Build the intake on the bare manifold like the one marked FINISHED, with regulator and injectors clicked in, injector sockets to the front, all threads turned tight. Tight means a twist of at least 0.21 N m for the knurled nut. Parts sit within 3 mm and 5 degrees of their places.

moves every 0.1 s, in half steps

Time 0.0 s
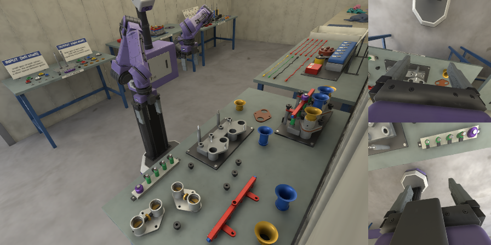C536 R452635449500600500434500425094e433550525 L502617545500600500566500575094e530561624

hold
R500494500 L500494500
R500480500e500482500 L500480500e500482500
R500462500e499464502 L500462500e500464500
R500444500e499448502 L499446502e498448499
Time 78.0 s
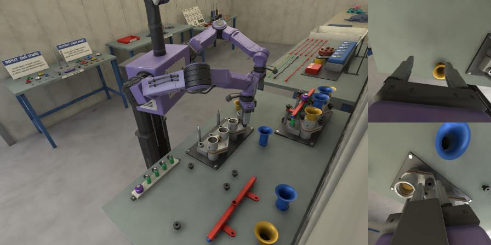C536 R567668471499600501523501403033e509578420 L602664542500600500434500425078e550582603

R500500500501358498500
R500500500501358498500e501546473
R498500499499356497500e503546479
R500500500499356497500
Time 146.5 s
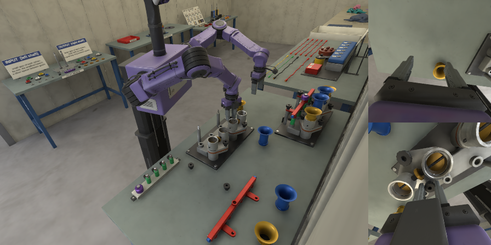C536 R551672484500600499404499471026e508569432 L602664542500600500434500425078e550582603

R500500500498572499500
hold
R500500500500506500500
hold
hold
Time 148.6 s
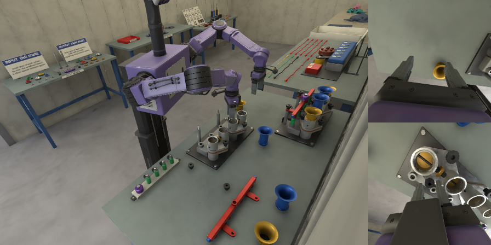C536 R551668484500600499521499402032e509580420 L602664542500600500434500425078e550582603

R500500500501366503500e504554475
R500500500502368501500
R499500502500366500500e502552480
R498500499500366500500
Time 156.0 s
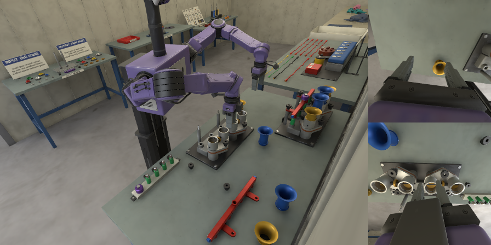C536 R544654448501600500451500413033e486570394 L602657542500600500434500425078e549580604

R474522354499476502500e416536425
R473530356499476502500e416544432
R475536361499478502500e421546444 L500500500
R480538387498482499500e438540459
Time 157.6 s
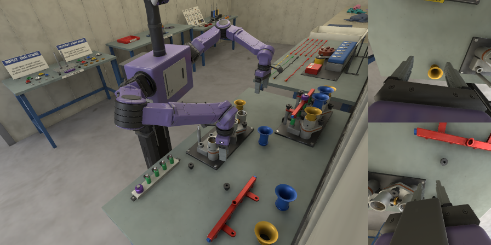C536 R531664406500600499463499407033e457582378 L604658532500600500428500430078e556580596

B500500438
L499500497 B500500430
R497500501501502498500 B500500424
B500500420
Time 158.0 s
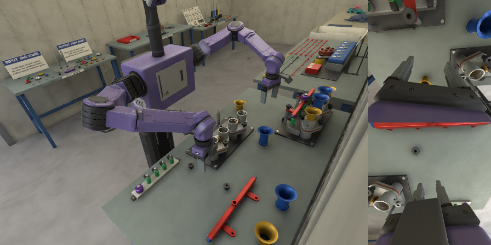C536 R506664392500600499443500418033e431582380 L606657498500600500415500448078e571580575

B500500418
R498500499500500500500 B500500418
B500500419
B500500424
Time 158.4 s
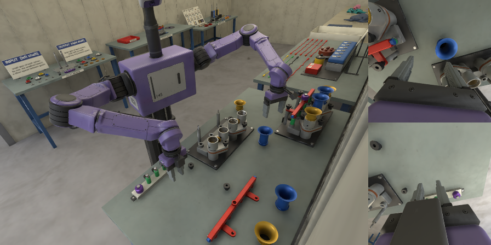C536 R478664383500600500426500433033e402582389 L599657463500600500405500469078e583580546

B500500430
B500500438
B500500447
B500500458
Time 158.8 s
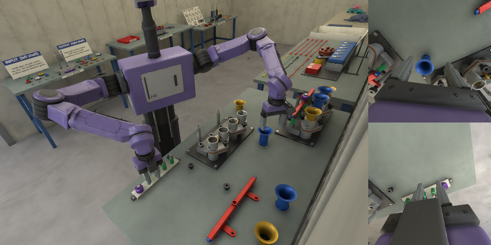C536 R458664381500600500416500445033e381582401 L590657441500600500401500484078e588580522

L501500503 B500500470
R504498500 L503500504 B500500482
B498500494
L503500504 B489500500
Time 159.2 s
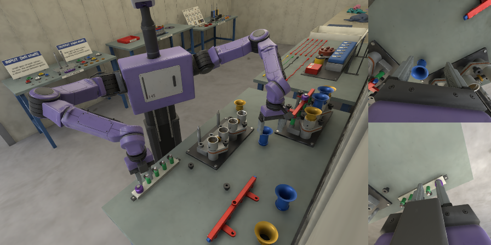C536 R450664381500600500413500451033e375582406 L586657434500600500400500490078e589580515

B475500501
B460500501
B448500500
B440500500
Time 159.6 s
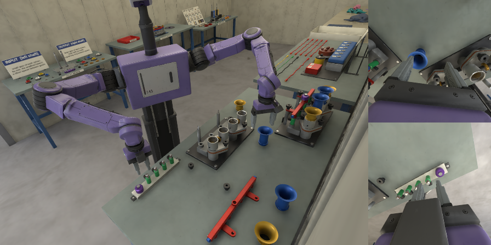C536 R444664397500600500413500450033e370582419 L580657450500600500401500490078e583580528

B437500500
B438500500
B443500500
B452500500
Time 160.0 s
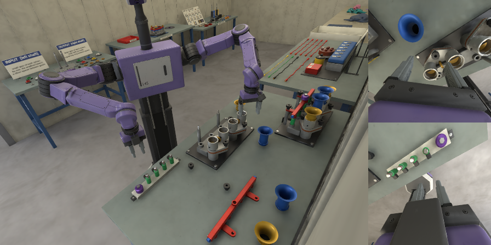C536 R436663418500600499413500450033e360582442 L572657471500600500401500490078e574580552

R501502498 B464500500
B479500500
B493500503
B500500512
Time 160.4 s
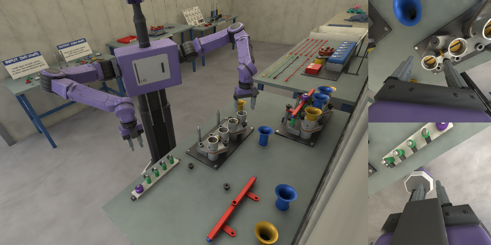C536 R433663428500600499413500450033e357582451 L568657482500600500401500489078e570580562

B501500527
R503500499500498500500 L502502501 B501500542
L501498510 B500500555
R503496506 B500500565
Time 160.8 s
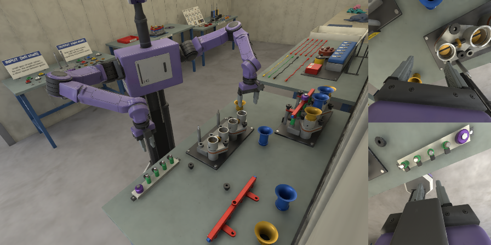C536 R449664428500600499421500439033e368582443 L576657498500600500403500477078e569580575

L503500504 B499500573
B500500577
B500500578
B500500576
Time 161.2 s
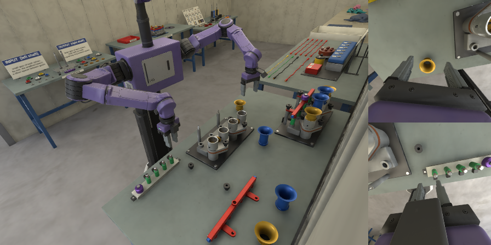C536 R477664433500600500436500423033e394582431 L586658530500600500410500457078e561580603

B500500572
B500500563
B500500552
B500500539
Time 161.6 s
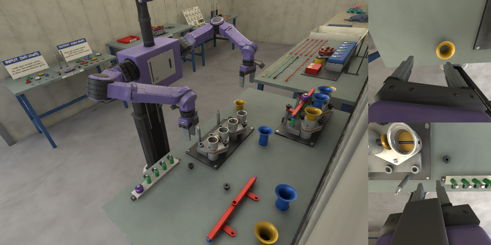C536 R497664443500600499450500413033e417582425 L588658556500600500419500442078e550580626

B500500525
R496500498 L497498496
R496500498 L498498495
hold
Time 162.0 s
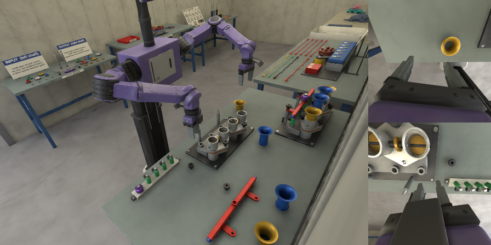C536 R500664444500600499453500412033e423582425 L587657560500600500421500439078e547580631

hold
hold
hold
hold
